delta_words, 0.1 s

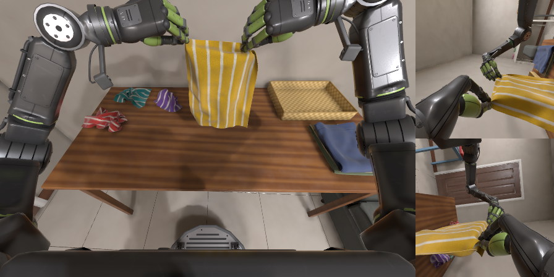R 104 155 420, -57 65 50, -81 -32 -50, 0, tips 14 42 124, 22 52 126, 4 49 125, -13 47 122, -28 49 109. L -64 138 420, 56 48 67, -79 55 26, 0, tips 16 -40 125, 21 -53 127, 9 -52 126, -13 -47 122, -28 -49 110. Base. Head 0 52. Camera 1351, 0 79 61, 100 0 0

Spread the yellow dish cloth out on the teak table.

R right 0 tipaway 0 open 1t508543472i497472485m500487492r500500500l500500500 L right 0 tipaway 0t506454471i497529485m496513492r500499500l500500500 B496454500 E501500
